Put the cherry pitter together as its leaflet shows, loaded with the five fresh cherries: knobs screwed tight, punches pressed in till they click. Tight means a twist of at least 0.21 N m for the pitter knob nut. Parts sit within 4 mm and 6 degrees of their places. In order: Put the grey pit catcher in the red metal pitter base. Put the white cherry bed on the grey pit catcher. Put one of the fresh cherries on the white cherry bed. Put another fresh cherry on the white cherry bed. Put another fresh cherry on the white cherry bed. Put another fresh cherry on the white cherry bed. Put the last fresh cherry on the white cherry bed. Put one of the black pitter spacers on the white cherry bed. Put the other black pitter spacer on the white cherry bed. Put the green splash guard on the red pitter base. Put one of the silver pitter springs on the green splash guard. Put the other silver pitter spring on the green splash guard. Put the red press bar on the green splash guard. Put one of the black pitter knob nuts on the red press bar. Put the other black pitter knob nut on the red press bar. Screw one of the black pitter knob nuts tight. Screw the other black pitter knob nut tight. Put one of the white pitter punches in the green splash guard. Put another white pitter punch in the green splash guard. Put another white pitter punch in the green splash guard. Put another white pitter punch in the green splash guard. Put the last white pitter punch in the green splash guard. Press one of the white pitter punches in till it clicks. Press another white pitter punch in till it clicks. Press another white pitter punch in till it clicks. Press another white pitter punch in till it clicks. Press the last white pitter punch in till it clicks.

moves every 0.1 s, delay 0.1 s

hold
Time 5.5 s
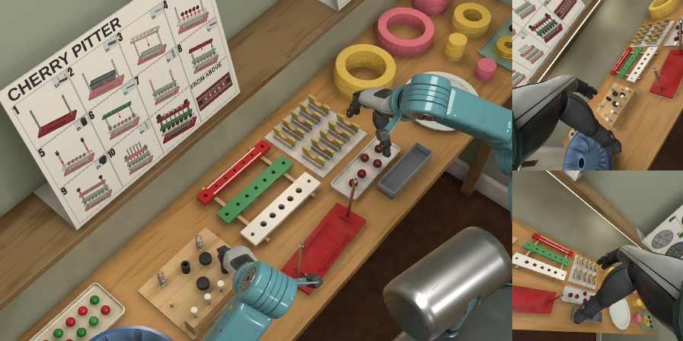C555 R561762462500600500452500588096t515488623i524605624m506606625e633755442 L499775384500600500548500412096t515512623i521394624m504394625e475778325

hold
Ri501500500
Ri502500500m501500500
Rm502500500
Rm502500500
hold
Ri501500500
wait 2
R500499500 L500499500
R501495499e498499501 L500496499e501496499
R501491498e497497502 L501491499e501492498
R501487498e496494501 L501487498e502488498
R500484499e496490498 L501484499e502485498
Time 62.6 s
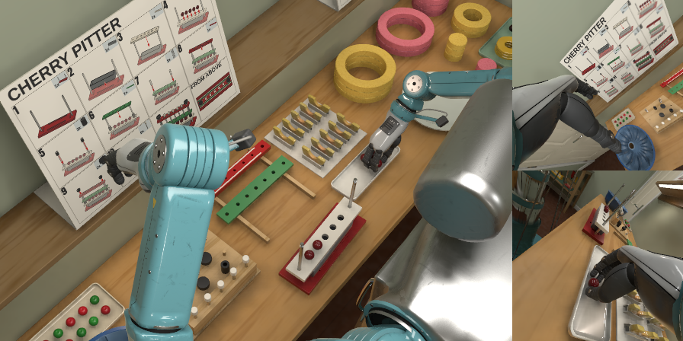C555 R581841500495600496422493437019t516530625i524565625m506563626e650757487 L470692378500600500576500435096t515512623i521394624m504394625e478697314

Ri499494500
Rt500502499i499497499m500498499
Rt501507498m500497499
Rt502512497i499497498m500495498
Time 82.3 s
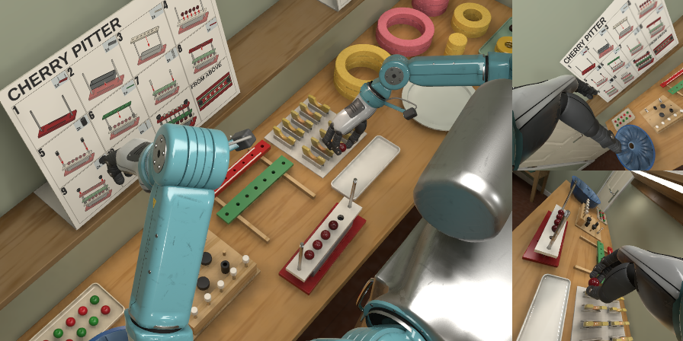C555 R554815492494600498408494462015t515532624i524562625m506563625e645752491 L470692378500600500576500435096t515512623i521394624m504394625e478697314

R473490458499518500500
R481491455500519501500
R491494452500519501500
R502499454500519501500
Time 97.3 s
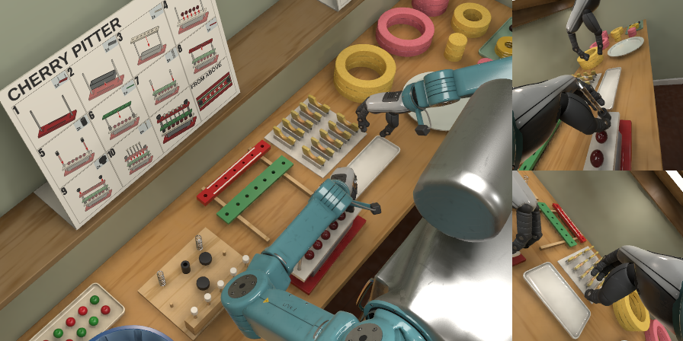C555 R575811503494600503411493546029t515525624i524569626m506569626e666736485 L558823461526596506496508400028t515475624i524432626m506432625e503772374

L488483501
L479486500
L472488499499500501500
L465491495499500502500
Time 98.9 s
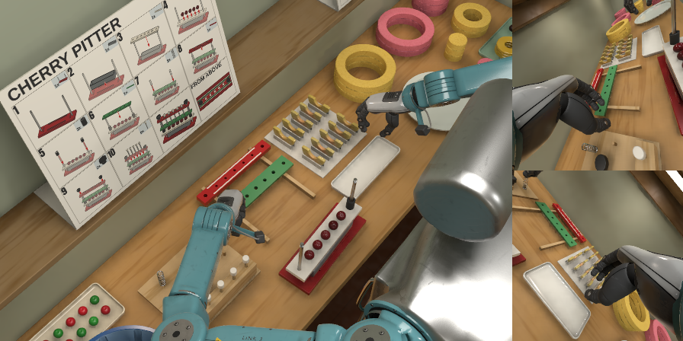C555 R575811503494600503411493546029t515525624i524569626m506569626e666736485 L491819442510599507496508400028t515475624i524432626m506432625e477754346

L455513476500500504500
L458516476500499504500
L461519477500499505500
L469518481500500504500
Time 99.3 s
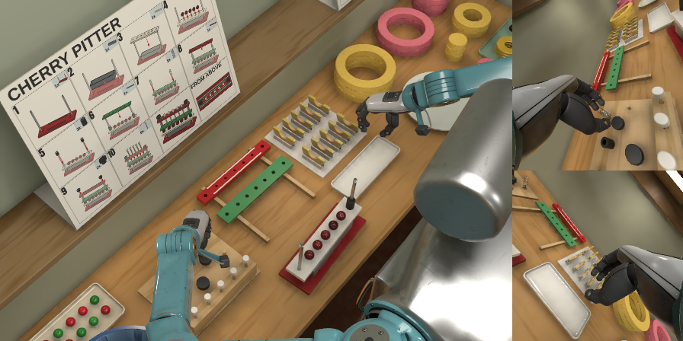C555 R575811503494600503411493546029t515525624i524569626m506569626e666736485 L473825432504600507496507400028t515475624i524432626m506432625e476754338

L479514487500500503500e500502495
L489509492
L495504497
hold
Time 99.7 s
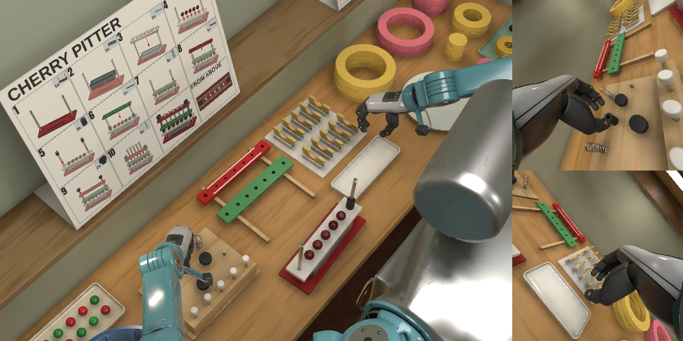C555 R575811503494600503411493546029t515525624i524569626m506569626e666736485 L465830427501600507496507400028t515475624i524432626m506432625e476755335

L500501500
hold
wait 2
L500507500
L500515500
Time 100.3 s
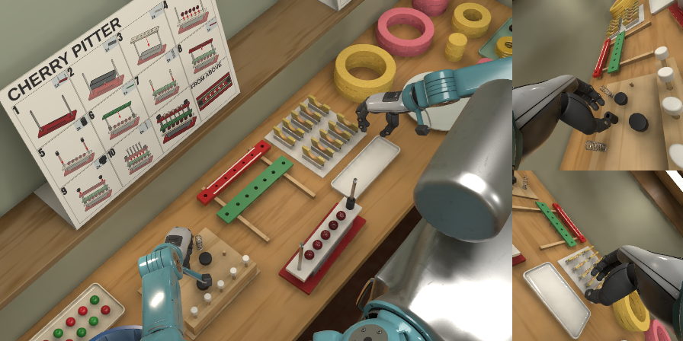C555 R575811503494600503411493546029t515525624i524569626m506569626e666736485 L464830427500600507496507400028t515475624i524432626m506432625e476756335

L500517499
L500514499
L500508500
hold
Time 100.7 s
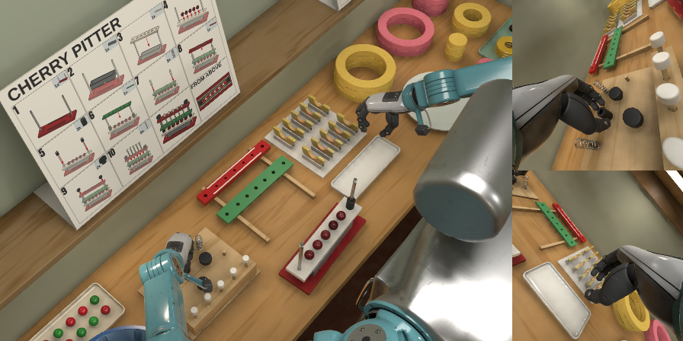C555 R575811503494600503411493546029t515525624i524569626m506569626e666736485 L464837426501600507496507400028t515475624i524432626m506432625e478759337

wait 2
Lt500494500i500507500m500505500
hold
Li499507500
Lt500495500i499507499m500505500
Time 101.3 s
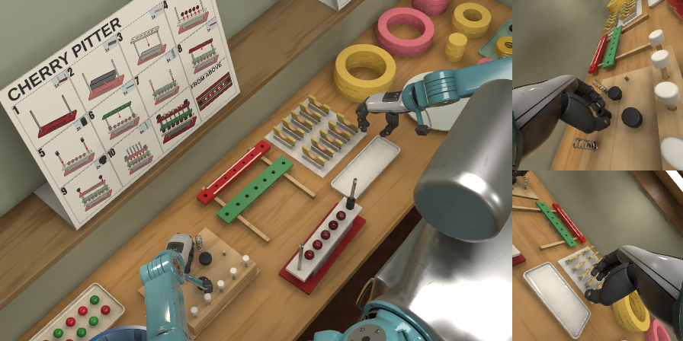C555 R575811503494600503411493546029t515525624i524569626m506569626e666736485 L464837426501600507496507400020t515471625i524437626m506435625e478760337

Lt500496500i500507499m500505500
Lt499500500i500503500m500505500
Lt500498500m500501500
Lt501492498i499503499m500501499
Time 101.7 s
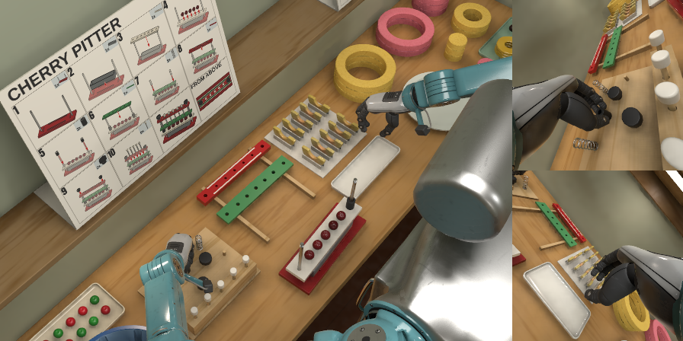C555 R575811503494600503411493546029t515525624i524569626m506569626e666736485 L464837426500600507496507400013t515469625i524442626m507440626e478760337

Lt502487496i499505498m500503498
Lt501489497
L500496500t501489497i499506498m500505498
L501486500i498507498
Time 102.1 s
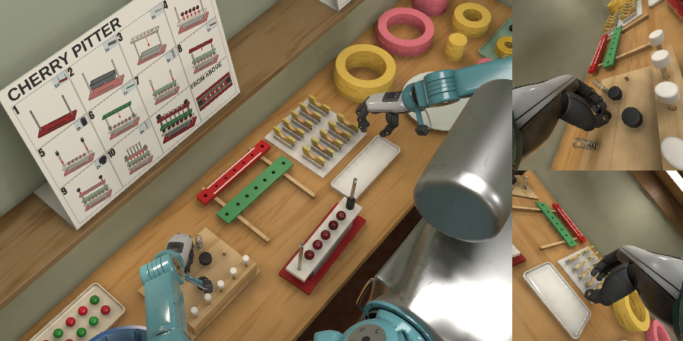C555 R575811503494600503411493546029t515525624i524569626m506569626e666736485 L464837426500600507496507400011t515467624i524441626m507440625e478760337

L507477499500501500500
L518473498
L528470498500502500500
L535468497500503500500
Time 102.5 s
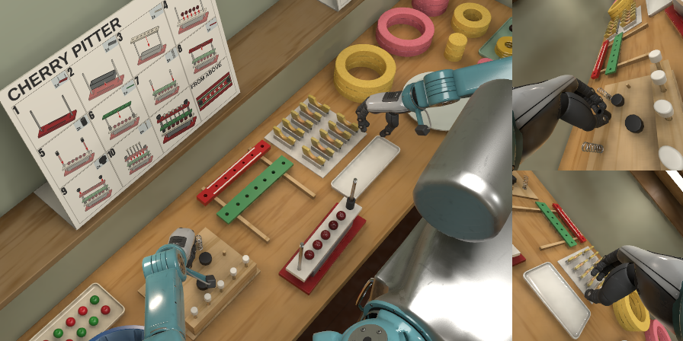C555 R575811503494600503411493546029t515525624i524569626m506569626e666736485 L468829426500600507495507400011t515467624i524442626m507440625e476755334

L539468496500503500500t502488496i499507497m499506498
L541468496500502500500t502486496i499508497e496488491
L541469497500502499500
L542470497499503499500
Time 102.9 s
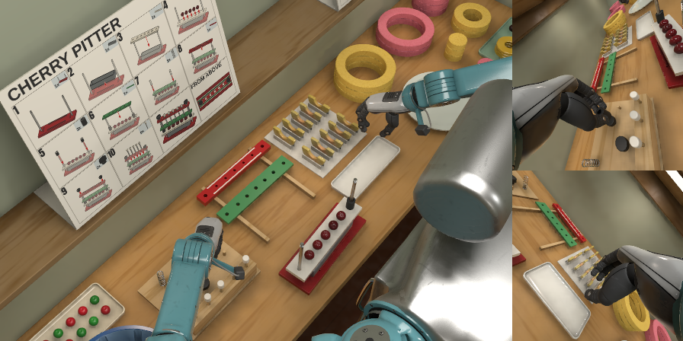C555 R575811503494600503411493546029t515525624i524569626m506569626e666736485 L483816424500600508492507401011t515467624i524442626m506440625e474750328

L543471496
L544473496500502500500
L544474497500503500500
L545476497500503499500
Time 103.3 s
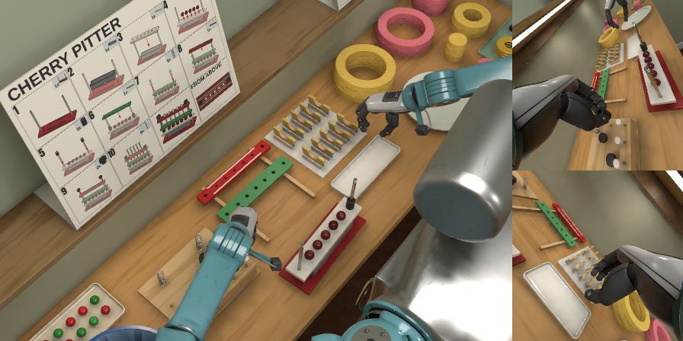C555 R575811503494600503411493546029t515525624i524569626m506569626e666736485 L501803423500600507489507401010t515467624i525442625m506440625e473748328

L545479497500502499500
L544484497500502499500
L537489497
L526495498500501500500e502502516
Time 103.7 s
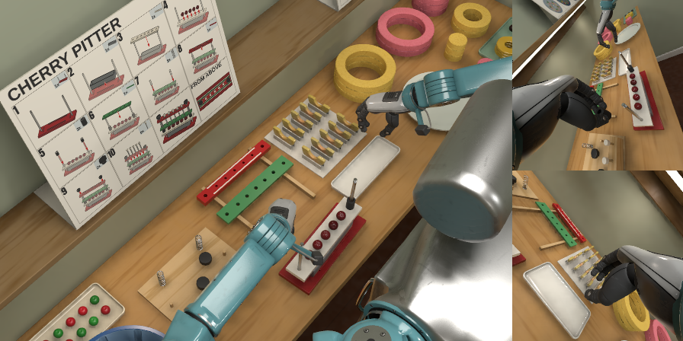C555 R575811503494600503411493546029t515525624i524569626m506569626e666736485 L520794421501600507485507401010t515467624i525442625m506440625e474749334

L515499500500501500500
L507500500t503488497m500505498
Lt503490497i498506498m500504498
L501500500
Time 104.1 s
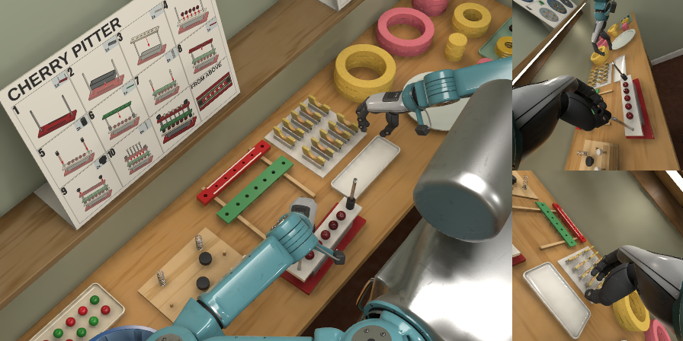C555 R575811503494600503411493546029t515525624i524569626m506569626e666736485 L528793421501600507484508402010t515467624i525442625m506440625e474750339

Lt502490497
hold
hold
hold
L500506500
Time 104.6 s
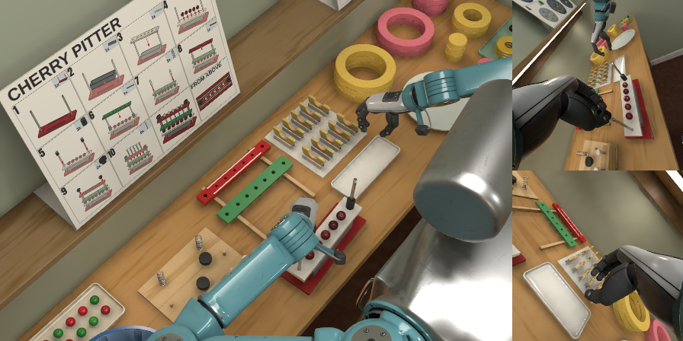C555 R575811503494600503411493546029t515525624i524569626m506569626e666736485 L528793421501600507484507402011t516467625i524442626m506441625e474750339

L500511500
L500513500
L500511500
L500514500
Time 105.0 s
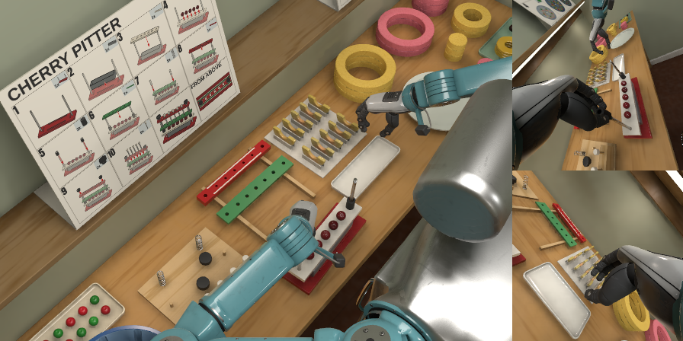C555 R575811503494600503411493546029t515525624i524569626m506569626e666736485 L528797421501600507484507402011t516467625i524442626m506441625e475752339

L499518500
L499523500499500496500
L498526501499501492500
L497529501498501488500
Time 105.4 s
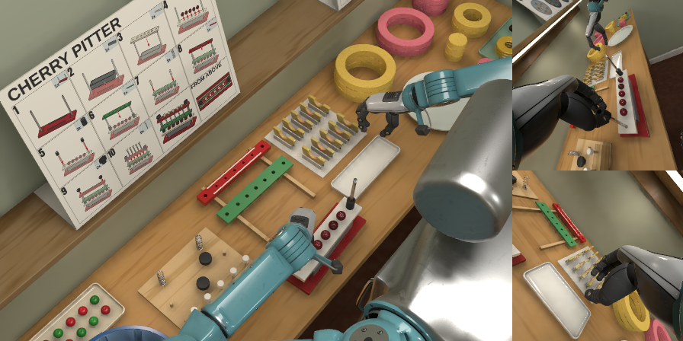C555 R575811503494600503411493546029t515525624i524569626m506569626e666736485 L528804421503600507484507402011t516467625i524442626m506441625e476756337

L497531500498501486500
L498532500498501487500
L498530500498501489500t500489497i499507498m500503499e502504499
L499525500t500487496i498508497m500504499e503505502
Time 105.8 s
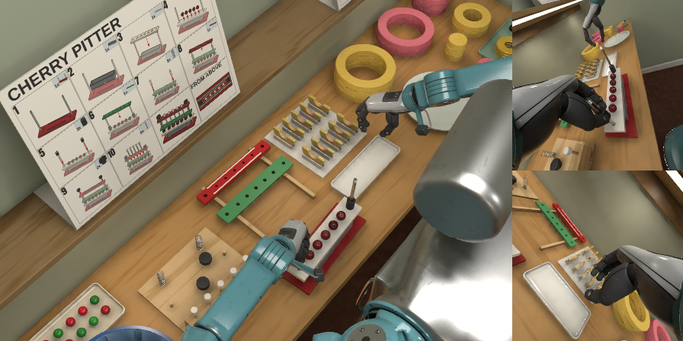C555 R575811503494600503411493546029t515525624i524569626m506569626e666736485 L528817421521598503484507402011t516467625i524442626m506441625e478759333

L500519500500500498500t501486496i498509497e503506501
L500512500t501490497i498507497m500503499
hold
hold
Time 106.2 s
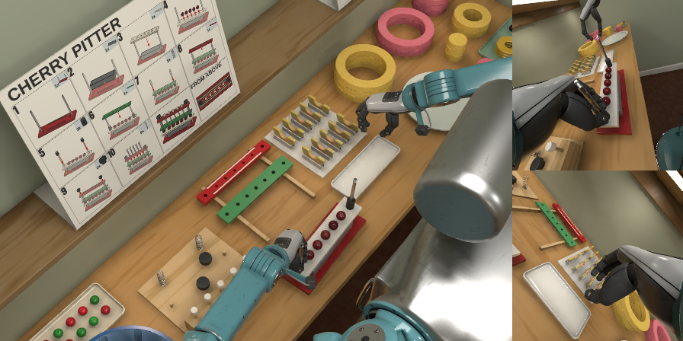C555 R575811503494600503411493546029t515525624i524569626m506569626e666736485 L528825421527596502484507402011t514467624i524442626m506440625e479761334

Lt502490497
hold
R494502498500501500500t501495500i500505500m500505500 Lt501495499i499504499m500502500
R484504495500502500500t501490500i500511500m500510500 L500499500t499500500i500501500m500500501
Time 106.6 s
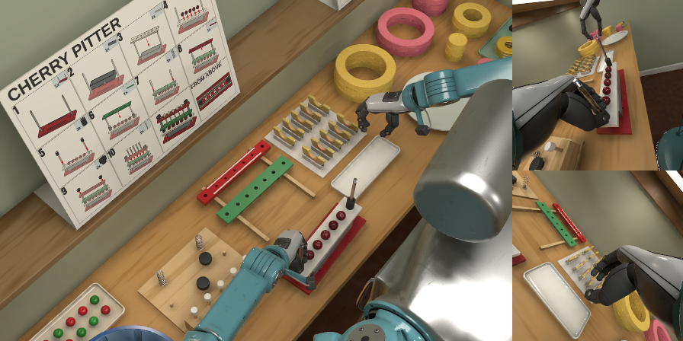C555 R575811503494600503411493546029t515525624i524569626m506569626e666736485 L527825421526596502484507402011t515467624i524442625m506440625e479761334

R471508491499503499500t500489500i500511500m500511500 Lt500501500i500499500m500499500
R459511488499504499500e467541506 L500497500t500502500i500498500m500498500
R452513485500505499500 L500492500t500502500i500498500m500497500
R450513484500505499500t500499500 L500484500t500502500i500497500m500497500
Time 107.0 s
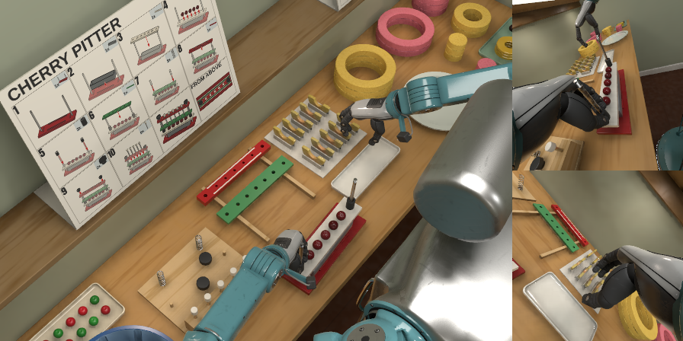C555 R564814499495600502413495549050t515514624i524580626m506580626e658748487 L528825421526596502484507402014t514469625i524440626m506439625e479761334

R450513483499506499500 L495481501t500506500i500492500m500493500
R450513484500506499500 L487482502t501505500m500495500
R450514483500505499500 L481485501m500496500
R450514483500505499500 L478487498
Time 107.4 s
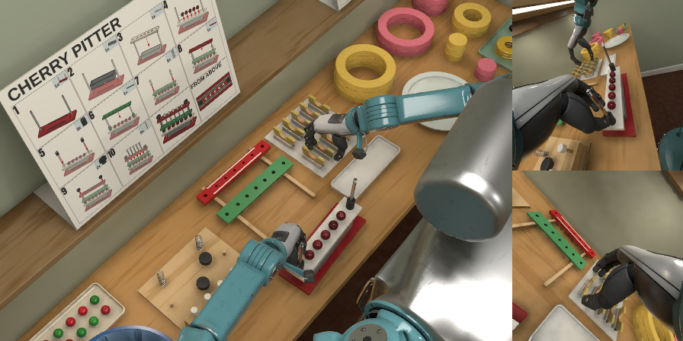C555 R543819493497600502418497556052t515513624i524580626m506581626e637766486 L525818422526596503484507402025t514474625i524433626m506433625e477757333

R450514483500505499500e446520486 L477490487
R450515484499506499500e446515484 L476493472
R452517485499505499500e449511480 L478495460
R455518485500505500500e453508477 L480497456
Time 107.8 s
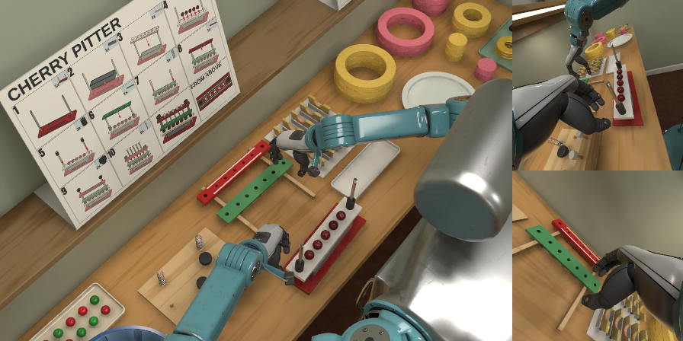C555 R522826486499600501422499563052t515513624i524580626m506581626e614775480 L516813416526596503484507402028t515475625i524431626m506432625e474750326

R464517488500504500500 L484499461
R475514492500503500500 L489501471
R486509497 L494501483
R494504499
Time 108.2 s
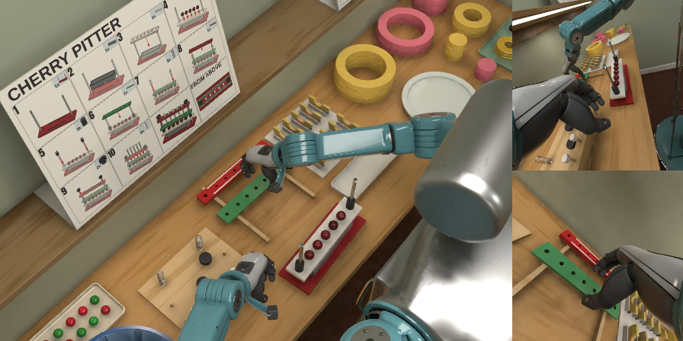C555 R506832481501600500426501567052t515513624i524580626m506581626e597777471 L508813400526596503484508402028t515475625i524431626m506432625e476744309

hold
R500501500 L500500500
hold
hold
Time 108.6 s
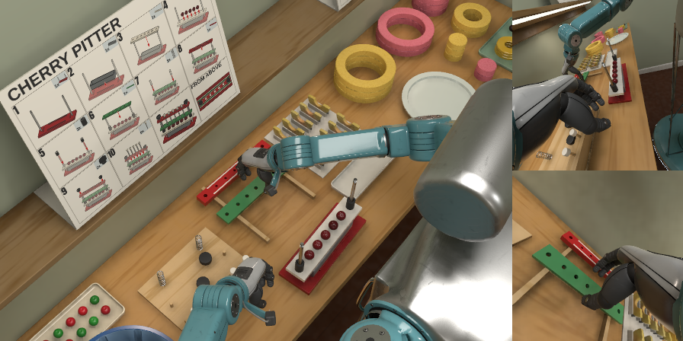C555 R504833480500600500426500567052t515513624i524580626m506581626e596778470 L508813398527596503484507402028t515475625i524431626m506432625e476744308

hold
R501507499
R501514499
R500516499
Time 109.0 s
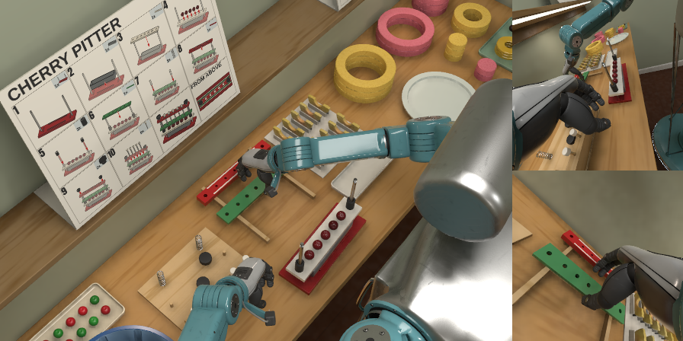C555 R505836480500600500426500568052t515513624i524580626m506581626e596778470 L508813398527596503484507402028t515475625i524431626m506432625e476744308

R500513500
R500508500
hold
R500500500
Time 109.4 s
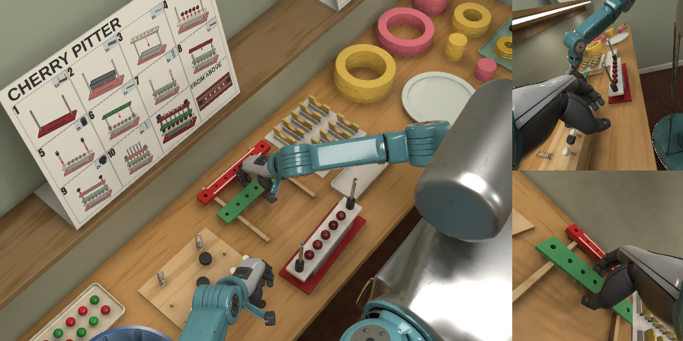C555 R505840480500600500426500567052t515513624i524580626m506581626e595779468 L508813398527596503484507402028t515475625i524431626m506432625e476744308

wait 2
Rt500505500i500495500m500495500
hold
Rt500505500i500495500m500495500
Rt500504500i500494500m500495500
Rt500504500i500494500m500494500
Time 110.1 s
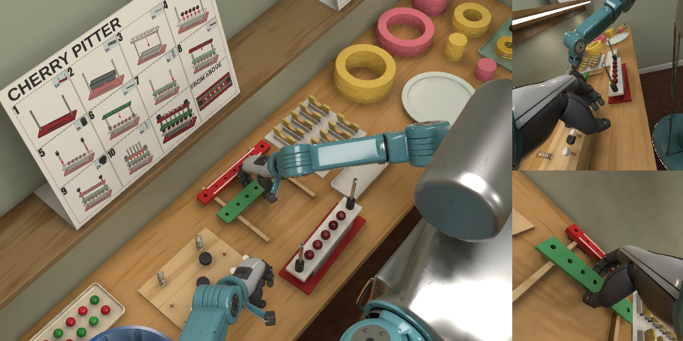C555 R505840480500600500426500567044t515517624i524576626m506576626e595779468 L508813398527596503484507402028t515475625i524431626m506432625e476744308

Rt500504500i500494500m500494500
Rt500499500i500499500m500494500
Rt501509499i499495499m500496499
Rt502520496i499491498m500493497
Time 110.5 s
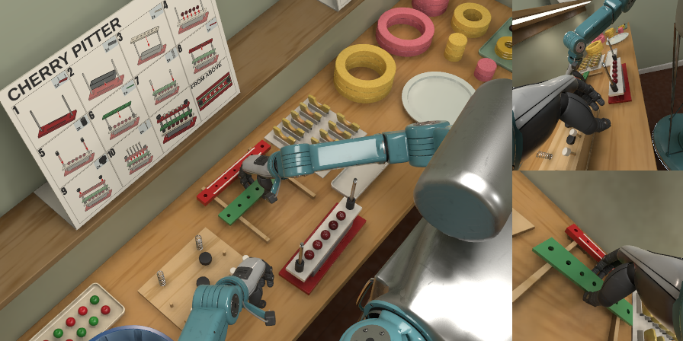C555 R505840480500600500426500567037t515519625i524571626m506571626e595779468 L508813398527596503484507402028t515475625i524431626m506432625e476744308

Rt502529492i499487496m500490495
R500495500t502527492m500489495
R501486499t502527492i498485496m499487495
R505476496m499486496
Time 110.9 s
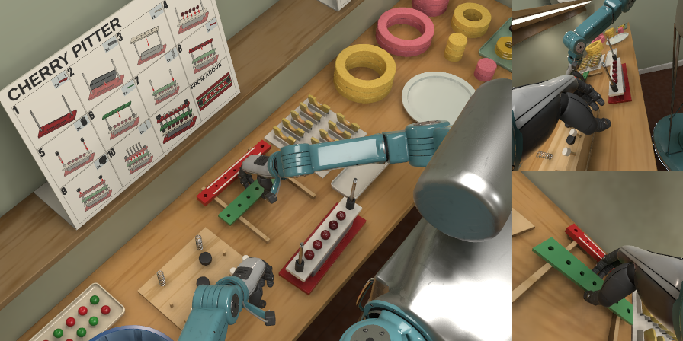C555 R505840480500600500426500567034t515522624i524571625m507571625e595779468 L508813398527596503484507402028t515475625i524431626m506432625e476744308

R511469490500499500500
R517465483500498500500
R522463479500498500500e517496513
R525463476500498499500e516495513
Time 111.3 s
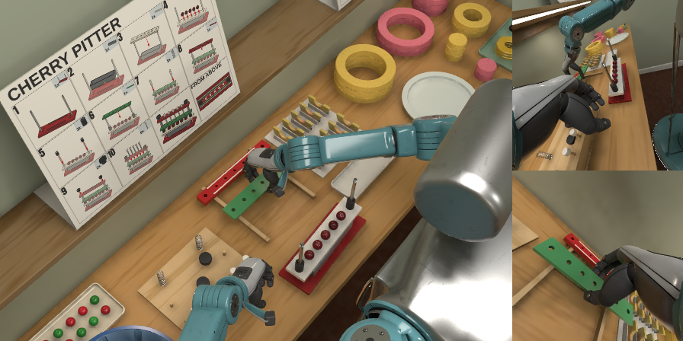C555 R509827476500600500425499566034t515521624i524570625m506571625e600778472 L508813398527596503484507402028t515475625i524431626m506432625e476744308

R526465475500498499500
R527466473499498499500
R528468472499498499500
R529470471500498499500
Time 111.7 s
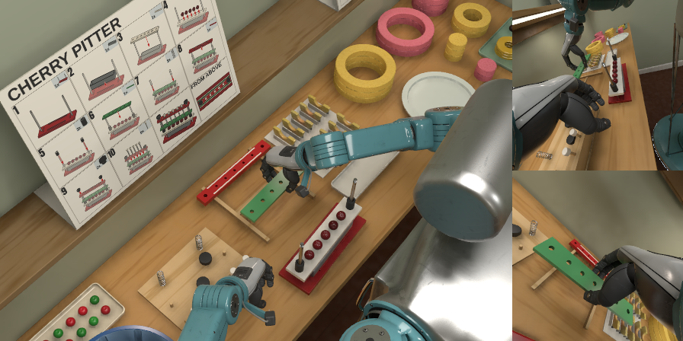C555 R519812466499600500423499564034t515521624i523570625m506570625e606777476 L508813398527596503484507402028t515475625i524431626m506432625e476744308

R529472470500498499500
R529476469e501500501
R529482469499498499500
R524489474
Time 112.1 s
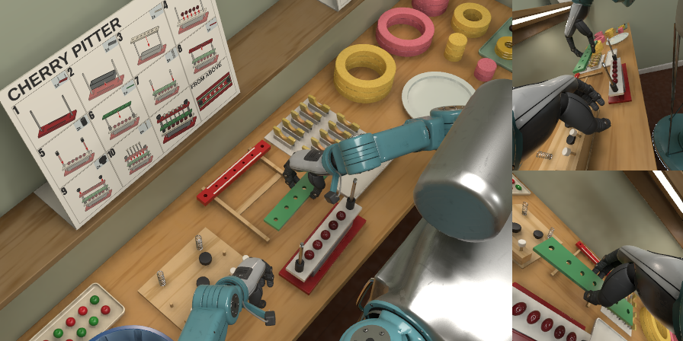C555 R532801453499600500422499562034t515521624i523570625m506570625e609777476 L508813398527596503484507402028t515475625i524431626m506432625e476744308

R517495481500499499500
R510499488
R504501494
R501501497
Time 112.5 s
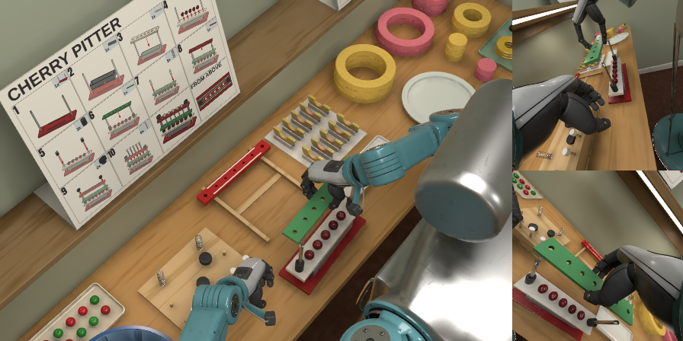C555 R539798445500600500421500561034t515521624i523570625m506570625e609779475 L508813398527596503484507402028t515475625i524431626m506432625e476744308

hold
hold
hold
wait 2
R506502496
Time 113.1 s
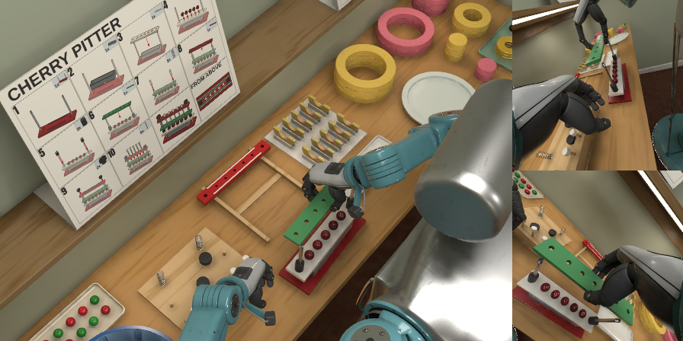C555 R540798444500600500421500561034t515521624i523570625m506570625e609779474 L508813398527596503484507402028t515475625i524431626m506432625e476744308

R511504492
R510506493
R505506497
R502506499
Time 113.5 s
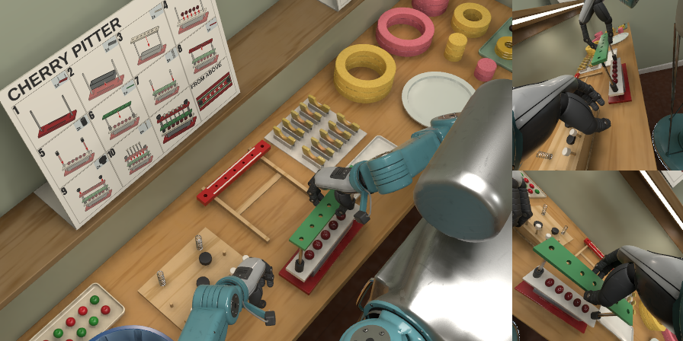C555 R543799442500600500421500561034t515521624i523570625m506570625e611780474 L508813398527596503484507402028t515475625i524431626m506432625e476744308

R500506500
R500506500
R500505500
R500503500
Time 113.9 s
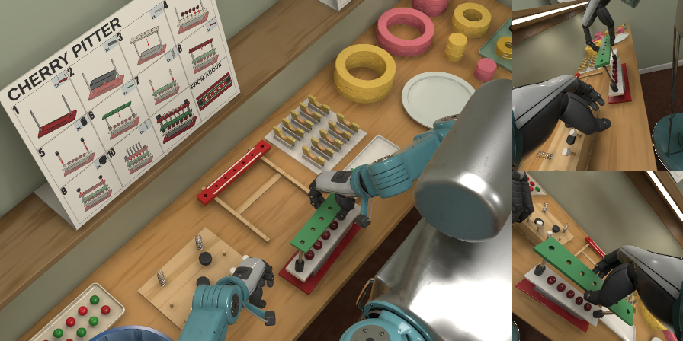C555 R543802442500600500421500561034t515521624i523570625m506570625e612781473 L508813398527596503484507402028t515475625i524431626m506432625e476744308

hold
hold
hold
R500509500
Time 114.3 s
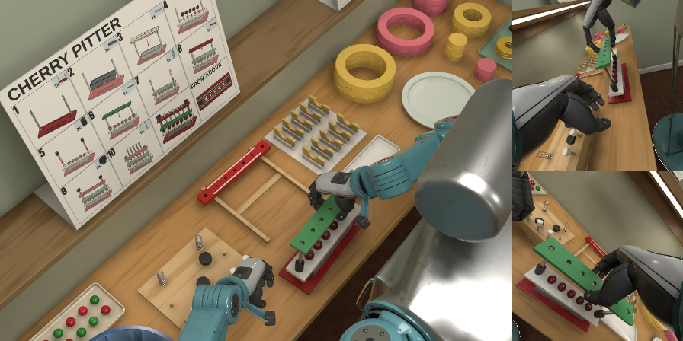C555 R543803442500600500421500561034t515521624i523570625m506570625e613781473 L508813398527596503484507402028t515475625i524431626m506432625e476744308

R500519500
R500525500
R501527500e512503499
R500528500e512502499
